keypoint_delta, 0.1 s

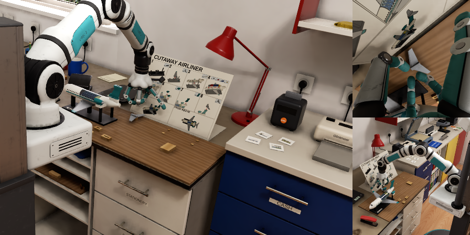R -93 587 1497, 0 100 0, -55 0 -83, 21, tips 0 -19 132, 112 -37 130, 11 15 131, -11 15 132, -109 -35 132. Base. Camera 661, 5 39 92, 99 -13 0

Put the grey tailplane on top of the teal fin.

R500510500502501505499500496t500499501i501500500m501501501r499501501l498499498 B500500500
